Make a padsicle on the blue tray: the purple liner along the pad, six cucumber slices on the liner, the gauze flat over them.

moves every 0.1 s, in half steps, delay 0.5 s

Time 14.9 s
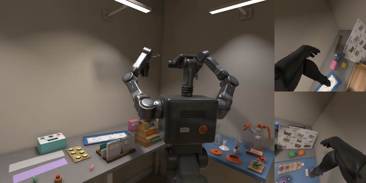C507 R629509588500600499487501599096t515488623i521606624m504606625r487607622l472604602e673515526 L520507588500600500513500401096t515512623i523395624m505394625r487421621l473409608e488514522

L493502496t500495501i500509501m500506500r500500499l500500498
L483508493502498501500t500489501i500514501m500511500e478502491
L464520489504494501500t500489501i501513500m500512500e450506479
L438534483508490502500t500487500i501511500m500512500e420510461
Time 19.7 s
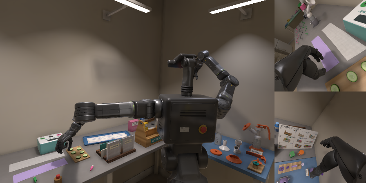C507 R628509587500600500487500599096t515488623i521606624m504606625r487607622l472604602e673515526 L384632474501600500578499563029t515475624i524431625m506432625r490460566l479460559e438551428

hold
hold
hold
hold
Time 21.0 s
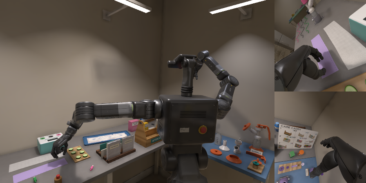C507 R628509587500600500487500599096t515488623i521606624m504606625r487607622l472604602e673515526 L380635473500600500573500568029t515475624i524431625m506432625r490460566l479460559e437552431

L505532506
L503528503
L504522501
L502518501
L502510501
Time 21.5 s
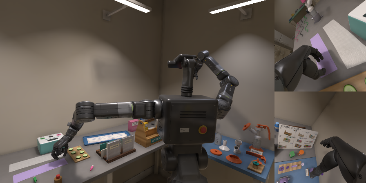C507 R628509587500600500487500599096t515488623i521606624m504606625r487607622l472604602e673515526 L381639474500600500573500568029t515475624i524431625m506432625r490460566l479460559e437552433

Li500499501
Lt500498500m500501500
Lt500493499i500502500m500503499r500500498l500500498
Lt501492499i500503499m500504499r500500497
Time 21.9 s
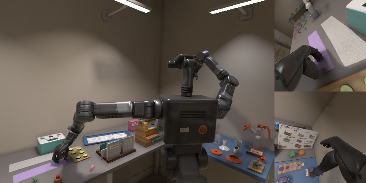C507 R628509587500600500487500599096t515488623i521606624m504606625r487607622l472604602e673515526 L381646474500600500573500569029t515475624i524431625m506432625r490460566l479460559e435552438

Lr500500497l500500497
Lt500496499i499503500m500503500r500500497
L502502501r500500497l501500498
L502500501t500497500i500502500m500502500r500500497l501499498
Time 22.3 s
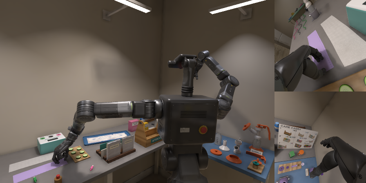C507 R629509587500600500487500599096t515488623i521606624m504606625r487607622l472604602e673515526 L381646474499600500573500569028t515475624i524432625m506432625r490460566l479460559e435552438

Li500502500m500502500r500500497l500499498
Lt500498500i500503500l500500498
Lt500497500i500503500m500502500r500499497l500500498
Li500503500m500502500l500499498
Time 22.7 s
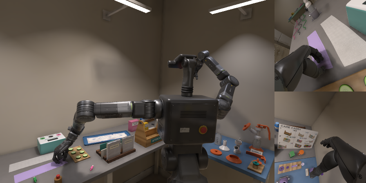C507 R628509587500600500487500599096t515488623i521606624m504606625r487607622l472604602e673515526 L381646474499600500573500569016t515467623i523435625m506437624r490460561l479460556e435552438

Lt500497500m500502500
Li500503500m500503500r499499499l500499499
Lt500498500
Lt500497499m500503499r499499499
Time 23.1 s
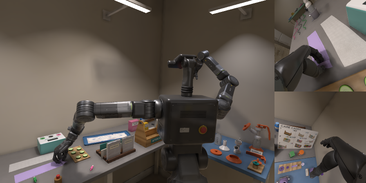C507 R628509587500600500487500599096t515488623i521606624m504606625r487607622l472604602e673515526 L381646474500600500573500569011t516465623i523438625m506439624r491460558l479460553e435552438

Li500502500r500498499
Lt500497499i500503500m500502500
L502494501
L502486501
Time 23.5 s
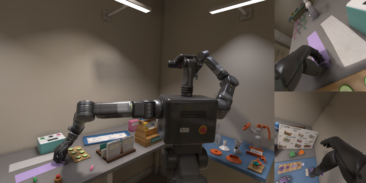C507 R628509587500600500487500599096t515488623i521606624m504606625r487607622l472604602e673515526 L381646474500600500573500569006t516462623i523440624m506442624r490459556l478458551e435552438

L500472500t500498500m500502500
L497456497i500501500
L493444489t500498500
L488438486i500502500m500502500
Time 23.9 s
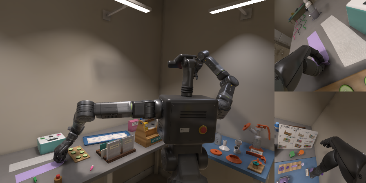C507 R628509587500600500487500599096t515488623i521606624m504606625r487607622l472604602e673515526 L381646474500600500573500569002t516460622i524443625m506444624r490457556l478458551e436552437

L486442485t500498499m500502499
L489456488i499502499
L494474494t500497499i499502499m500502499
L499488498
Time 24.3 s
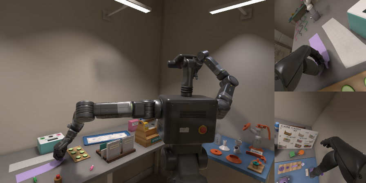C507 R628509587500600500487500599096t515488623i521606624m504606625r487607622l472604602e673515526 L380638474500600500573500568000t516458622i523444625m506445624r490457556l478458551e437551433

hold
hold
hold
L502486501e503504490
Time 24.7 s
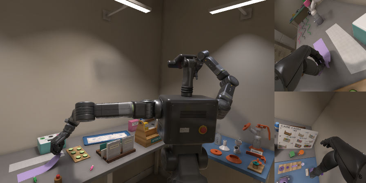C507 R628509587500600500487500599096t515488623i521606624m504606625r487607622l472604602e673515526 L378630471500600500573500568000t516458622i523445624m506446624r490457556l478458551e438551428

L499472498e504506487
L495444494
L494422492
L492402491
L492392491
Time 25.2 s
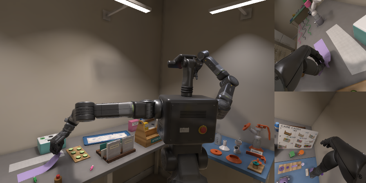C507 R628509587500600500487500599096t515488623i521606624m504606625r487607622l472604602e673515526 L377629471500600500573500568000t516458622i523445624m506446624r490457556l478458551e438551428

L490388491
L490388491
L492388493e499504502
L495392503500502500500
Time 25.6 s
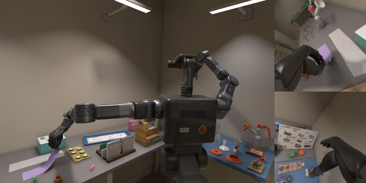C507 R628509587500600500487500599096t515488623i521606624m504606625r487607622l472604602e673515526 L376617470500600500573500568000t516458622i523445624m506446624r490457556l478458551e439551425

L506406529501510498500
L519426556501518496500
L531458583501526496500
L539484598503528497500
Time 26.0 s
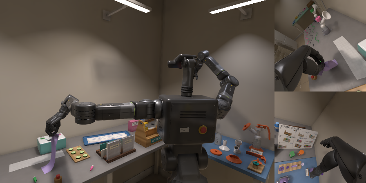C507 R628509587500600500487500599096t515488623i521606624m504606625r487607622l472604602e673515526 L374593468500600500573500568000t516458622i523445624m506446624r490457556l478458551e440550422

L545498606503526497500
L546496604503520497500
L548492603501512498500
L546488596499502502500
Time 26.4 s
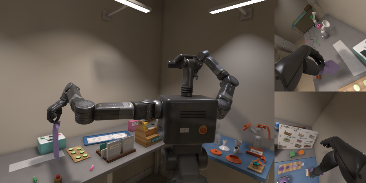C507 R628509587500600500487500599096t515488623i521606624m504606625r487607622l472604602e673515526 L377578477502600501580497560000t516458622i523445624m506446624r490457556l478458551e438549428

L533490569
L519494539
L511496520
L510494516
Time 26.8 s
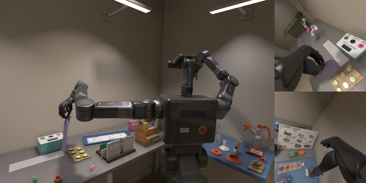C507 R628509587500600500487500599096t515488623i521606624m504606625r487607622l472604602e673515526 L384577495505600502587495548000t516458622i523445624m506446624r490457556l478458551e436549435

L510494516
L511496520
L512498522499498502500
L511494520e500496521
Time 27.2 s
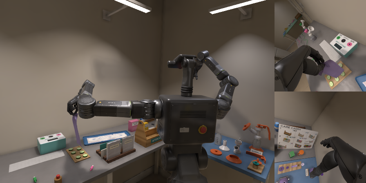C507 R628509588500600499487501599096t515488623i521606624m504606625r487607622l472604602e673515526 L390576508503600502587496549000t516458622i523445624m506446624r490457556l478458551e434549447

L511494518e500494519
Re500498500 L511494518e500480513
L516496536499500502500e502472528
L523490570e505458558
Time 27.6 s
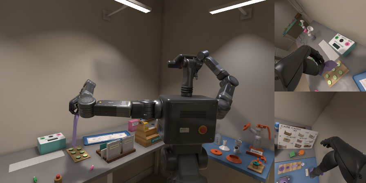C507 R628509587500600500487500599096t515488623i521606624m504606625r487607622l472604602e673515526 L392576512503600502587496549000t516458622i523445624m506446624r490457556l478458551e434549451

L527490602499504504500
L524496612497508503500
L519504608498510501500
L515506596499508502500
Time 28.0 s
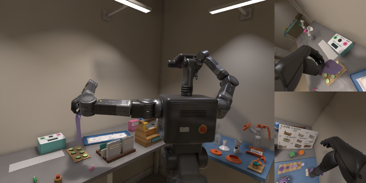C507 R628509588500600499487501599096t515488623i521606624m504606625r487607622l472604602e673515526 L394576516503600502587497550000t516458622i523445624m506446624r490457556l478458551e434547454

L510504576501506502500
L508502550501506502500
L504498526
L503498509
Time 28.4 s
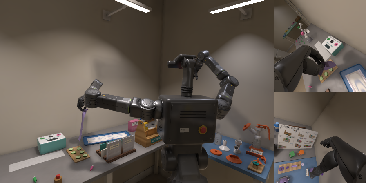C507 R628509588500600500487500599096t515488623i521606624m504606625r487607622l472604602e673515526 L398575534501600500588499547000t516458622i523445624m506446624r490457556l478458551e435540467

hold
hold
hold
hold
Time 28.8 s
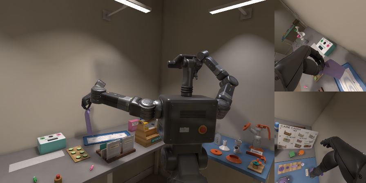C507 R628509588500600499487501599096t515488623i521606624m504606625r487607622l472604602e673515526 L399576549500600500591500542000t516458622i523445624m506446624r490457556l478458551e440538483

hold
L502496494
hold
hold
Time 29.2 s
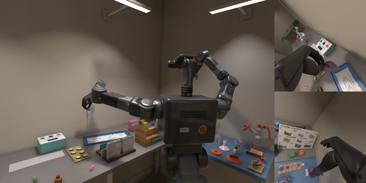C507 R628509588500600500487500599096t515488623i521606624m504606625r487607622l472604602e673515526 L399576550500600500591500542000t516458622i523445624m506446624r490457556l478458551e440538483

hold
hold
hold
L503496497
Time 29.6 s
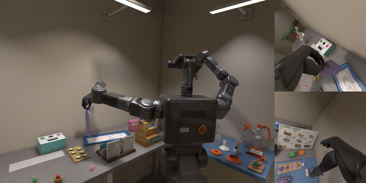C507 R628509588500600499487501599096t515488623i521606624m504606625r487607622l472604602e673515526 L399576549500600500591500542000t516458622i523445624m506446624r490457556l478458551e440538483

hold
hold
hold
hold
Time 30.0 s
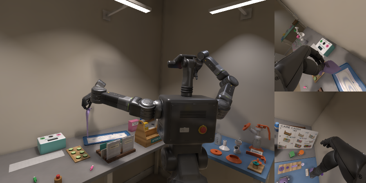C507 R628509588500600499487501599096t515488623i521606624m504606625r487607622l472604602e673515526 L399576549500600500591500542000t516458622i523445624m506446624r490457556l478458551e440538483

hold
hold
hold
hold
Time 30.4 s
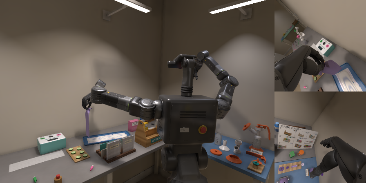C507 R628509588500600499487501599096t515488623i521606624m504606625r487607622l472604602e673515526 L399576549500600500591500542000t516458622i523445624m506446624r490457556l478458551e440538483

hold
hold
hold
hold
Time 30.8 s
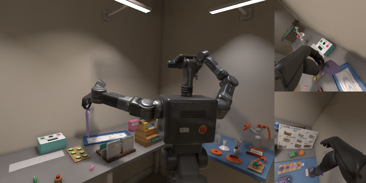C507 R628509588500600499487501599096t515488623i521606624m504606625r487607622l472604602e673515526 L399576549500600500591500542000t516458622i523445624m506446624r490457556l478458551e440538483

hold
hold
hold
hold
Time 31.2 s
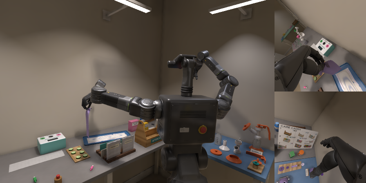C507 R628509588500600499487501599096t515488623i521606624m504606625r487607622l472604602e673515526 L399576549500600500591500542000t516458622i523445624m506446624r490457556l478458551e440538483

hold
hold
hold
hold
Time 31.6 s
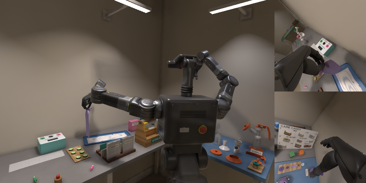C507 R628509588500600499487501599096t515488623i521606624m504606625r487607622l472604602e673515526 L399576549500600500591500542000t516458622i523445624m506446624r490457556l478458551e440538483

hold
hold
hold
hold
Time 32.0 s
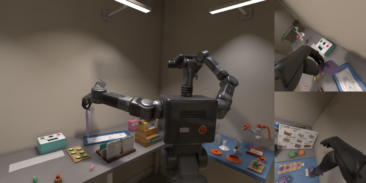C507 R628509588500600499487501599096t515488623i521606624m504606625r487607622l472604602e673515526 L399576549500600500591500542000t516458622i523445624m506446624r490457556l478458551e440538483

hold
hold
hold
hold
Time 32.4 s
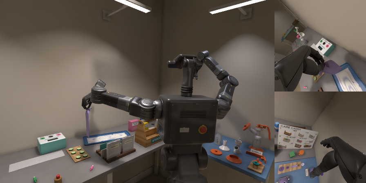C507 R628509588500600499487501599096t515488623i521606624m504606625r487607622l472604602e673515526 L399576549500600500591500542000t516458622i523445624m506446624r490457556l478458551e440538483

hold
hold
hold
L501496502500504500500
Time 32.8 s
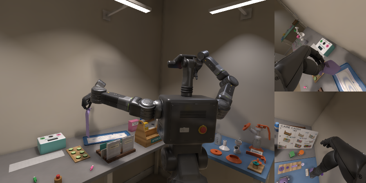C507 R628509588500600499487501599096t515488623i521606624m504606625r487607622l472604602e673515526 L399576549500600500591500542000t516458622i523445624m506446624r490457556l478458551e440538483

L500498508500508500500
L504510516501512498500
L513524521501514498500
L529544521501510498500e501508504
L544560522503506497500e500510508
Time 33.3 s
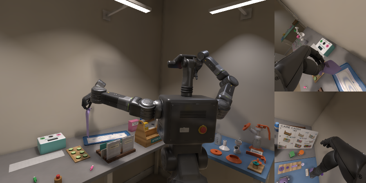C507 R628509588500600499487501599096t515488623i521606624m504606625r487607622l472604602e673515526 L399576549500600500591500542000t516458622i523445624m506446624r490457556l478458551e440538483

L558562524504502493500
L565554526505500489500
L570546530503498489500
L572546530503498489500
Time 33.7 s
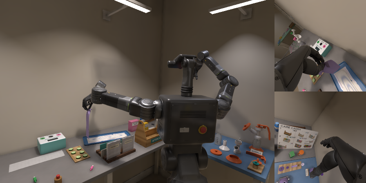C507 R628509588500600499487501599096t515488623i521606624m504606625r487607622l472604602e673515526 L401581553501600500594499534000t516458622i523445624m506446624r490457556l478458551e440539484

L570546530503498490500
L571548528505498491500
L569550527505496491500
L570552525503496489500e515516532
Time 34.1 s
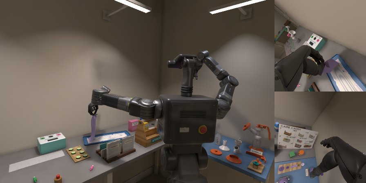C507 R628509588500600499487501599096t515488623i521606624m504606625r487607622l472604602e673515526 L414593559507600503594492534000t516458622i523445624m506446624r490457556l478458551e441542487

L568554525503494490500e517514532
L566556524504496493500e519518533
L564558524504496493500e518522531
L564560524502496492500
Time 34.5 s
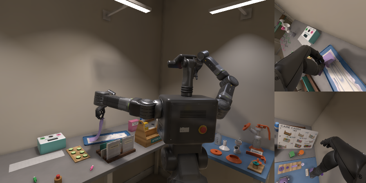C507 R628509588500600499487501599096t515488623i521606624m504606625r487607622l472604602e673515526 L428604565514599506592485535000t516458622i523445624m506446624r490457556l478458551e443545492

L560562522502496492500
L558564522504496493500
L555568519
L549566517
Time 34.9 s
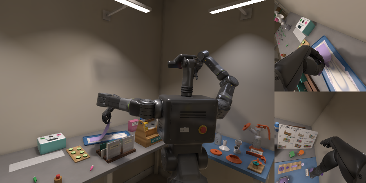C507 R628509588500600499487500599096t515488623i521606624m504606625r487607622l472604602e673515526 L441616571519598508590479538000t516458622i523445624m506446624r490457556l478458551e447549499

L542558513501500498500
L531546509501498498500
L522534505
R501498496 L516524503e514508515
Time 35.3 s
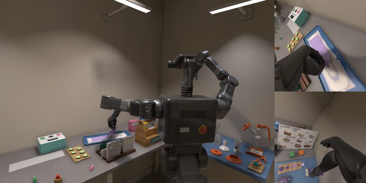C507 R628509588500600499487501599096t515488623i521606624m504606625r487607622l472604602e673515526 L453629576523597511588475540000t516458622i523445624m506446624r490457556l478458551e452555505

L508512500
hold
hold
hold
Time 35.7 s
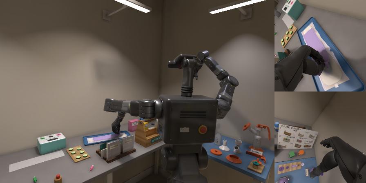C507 R628509588500600499487501599096t515488623i521606624m504606625r487607622l472604602e673515526 L460640578524597511588474541000t516458622i523445624m506446624r490457556l478458551e456561510

hold
hold
L498498499
hold
hold
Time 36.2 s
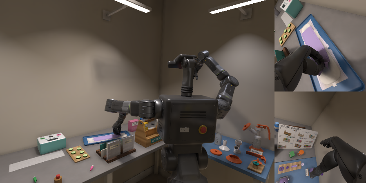C507 R629509588500600499487501599096t515488623i521606624m504606625r487607622l472604602e673515526 L461642578524596511588474540000t516458622i523445624m506446624r490457556l478458551e457561511

hold
L501496498t500499500i501500500m500499500r500500501
L501494498t500510502i501491501m501491501r500501502l501501503
L501488498t499521502i501482501m501481501r500502505l501502507
L501480498t499523502i500482501m500481501r500502508l500502505
L501466498i500488500m500487500
L501454498t500507500r500501505l500500502
L501446498i500498500r500500502
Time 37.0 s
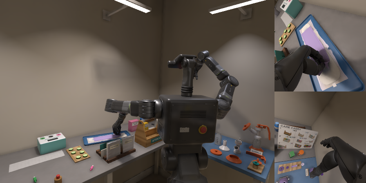C507 R629509588500600499487501599096t515488623i521606624m504606625r487607622l472604602e673515526 L461641578524596511588474540000t516459623i524444625m506445624r490457556l478458551e457561511

L501444498m500499500r500500501
L501456498l500500501
L499470498
L501486498
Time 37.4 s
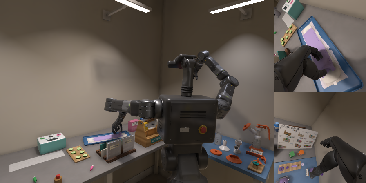C507 R629509588500600499487501599096t515488623i521606624m504606625r487607622l472604602e673515526 L461636578524596511588474540043t515482625i524424625m506424625r490460565l478461557e456559510

hold
hold
hold
hold
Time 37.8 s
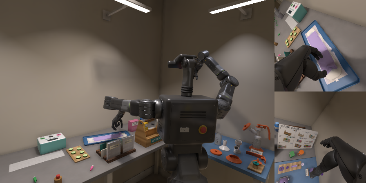C507 R629509588500600499487501599096t515488623i521606624m504606625r487607622l472604602e673515526 L461627578524596511588474540044t515483625i524423626m507423625r490460566l478460559e454555509

Lt500503501i499495501m499504498
Lt500512501i497486501m498520487
Lt500522500i495480500m499528472
Lt500524498i494478498m501526459
Lt500517497i494485497m502512465
Lm501504483
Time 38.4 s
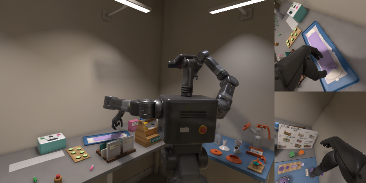C507 R629509588500600499487501599096t515488623i521606624m504606625r487607622l472604602e673515526 L461627578524596511588474540045t515483625i524423626m506423625r490460566l478460559e454555509

Lm500501494
Lm500500497
L499498496t500493501i500503501
L495498490500504500500t501487502i500508502
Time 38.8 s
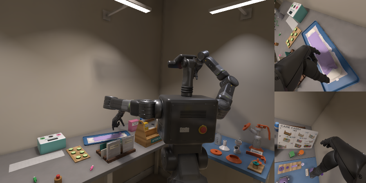C507 R629509588500600499487501599096t515488623i521606624m504606625r487607622l472604602e673515526 L461627578524596511588474540068t515509624i517396625m506456582r490460566l478460559e454555509

L491498483499510502500t501486500i500511501
L481498467501520504500t500488494i500512499
L473498452501528504500t500489488i500511493e461486448
L464500441501536504500t501489484i500512486
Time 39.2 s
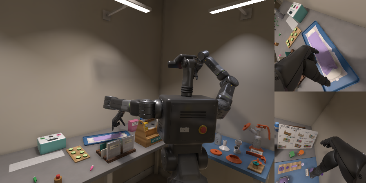C507 R629509588500600499487501599096t515488623i521606624m504606625r487607622l472604602e673515526 L461627578524596511588474540069t515510623i515395624m506456575r490460566l478460559e454555509

L462500438499540504500t500495491i501512485
L460502438498540506500t500495493i500504492
L460500438498540506500i501503496
L458500439500540506500t500496499i500502500m500500499
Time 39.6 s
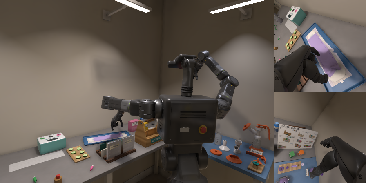C507 R629509588500600499487501599096t515488623i521606624m504606625r487607622l472604602e673515526 L457627573523597508592476529043t515492619i515411623m506456575r490460566l478460559e449554502

L455500440501540504500t500499499i500501498
L453500442501540504500t500496499i500502499
L452500444501540504500t501492498i501506498m500500497r500500497l501500498
L452498446501538504500t500501500i500500499m500500501r499500500l501500501
